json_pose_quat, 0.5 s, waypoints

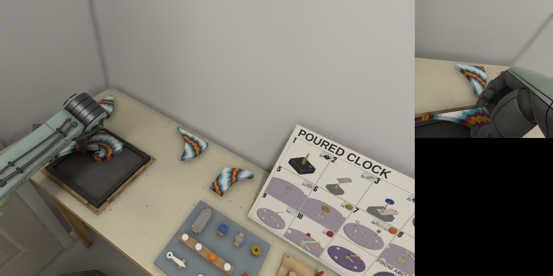R 475 82 52, -8 13 -99, 78 62 2, 31, tips 20 30 149, 31 80 150, 8 81 150, -14 52 68. Base. Camera 101 -402 666, 67 16 -73, 35 -93 12
{"arm": {"position": [0.475, 0.082, 0.052], "rotation": [0.066, -0.433, -0.898, -0.040], "gripper": 0.031, "thumb": [0.020, 0.030, 0.149], "index": [0.031, 0.080, 0.150], "middle": [0.008, 0.081, 0.150], "ring": [-0.014, 0.052, 0.068]}, "base": [0.000, 0.000, 0.000]}

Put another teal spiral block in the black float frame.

{"arm": {"position": [0.476, 0.083, 0.046], "rotation": [0.066, -0.419, -0.905, -0.040], "gripper": 0.017, "thumb": [0.020, 0.038, 0.147], "index": [0.030, 0.076, 0.149], "middle": [0.008, 0.077, 0.148], "ring": [-0.014, 0.052, 0.067]}}
